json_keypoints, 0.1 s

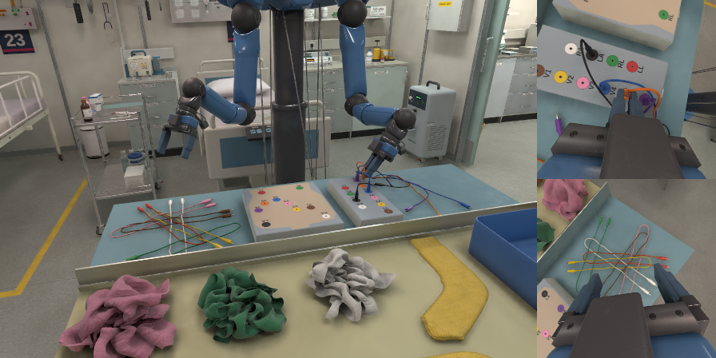R 431 -531 223, 45 -40 -80, -67 -74 0, 94. L 493 127 95, 6 -57 -82, -100 -10 0, 10. Base. Camera 1573 -434 630, -89 17 -42, 20 98 -3
{"right": {"points": [376.9, -483.0, 319.0, 468.6, -489.0, 223.0, 392.4, -573.8, 223.3]}, "left": {"points": [486.1, 195.7, 193.1, 477.8, 125.3, 95.1, 507.6, 128.2, 95.1]}, "base": [0.0, 0.0, 0.000]}

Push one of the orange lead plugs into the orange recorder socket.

{"right": {"points": [376.9, -482.9, 318.9, 468.5, -488.9, 222.9, 392.4, -573.7, 223.1]}, "left": {"points": [486.2, 195.6, 190.8, 482.7, 125.7, 92.8, 503.1, 127.7, 92.8]}, "base": [0.0, 0.1, 0.000]}
